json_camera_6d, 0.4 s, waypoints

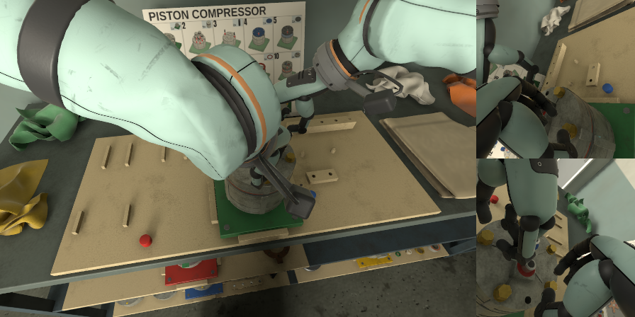R 72 -49 380, 0 63 78, -96 -22 17, 11, tips 14 23 90, 15 56 92, 6 37 62. L 46 21 340, 0 62 78, -54 66 -53, 11, tips 15 -23 91, 14 -56 92, 5 -37 62. Base. Head -1 37. Camera 459, 0 -63 -78
{"right": {"position": [0.072, -0.049, 0.380], "rotation": [-0.282, 0.747, -0.602, -0.959, -0.221, 0.175], "gripper": 0.011, "thumb": [0.014, 0.023, 0.090], "index": [0.015, 0.056, 0.092], "middle": [0.006, 0.037, 0.062]}, "left": {"position": [0.046, 0.021, 0.340], "rotation": [0.842, 0.424, -0.333, -0.539, 0.657, -0.527], "gripper": 0.011, "thumb": [0.015, -0.023, 0.091], "index": [0.014, -0.056, 0.092], "middle": [0.005, -0.037, 0.062]}, "base": [0.000, 0.000, 0.000], "head": [-0.017, 0.646]}

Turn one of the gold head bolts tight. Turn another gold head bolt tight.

{"right": {"position": [0.064, -0.055, 0.392], "rotation": [0.183, 0.769, -0.612, -0.983, 0.139, -0.119], "gripper": 0.011, "thumb": [0.014, 0.023, 0.091], "index": [0.015, 0.056, 0.092], "middle": [0.006, 0.037, 0.062]}, "left": {"position": [0.046, 0.020, 0.340], "rotation": [0.841, 0.425, -0.334, -0.540, 0.657, -0.526], "gripper": 0.012, "thumb": [0.015, -0.022, 0.091], "index": [0.014, -0.056, 0.092], "middle": [0.005, -0.037, 0.062]}, "base": [0.000, 0.000, 0.000], "head": [-0.017, 0.645]}
